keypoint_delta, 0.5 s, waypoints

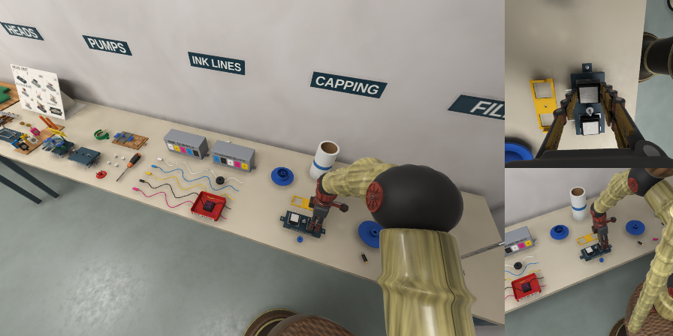R 278 874 381, 3 100 -7, -32 -6 -94, 47. Base. Camera 934, 0 78 62, 100 0 0

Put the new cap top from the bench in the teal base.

R498504502499499492504500506 B500500500
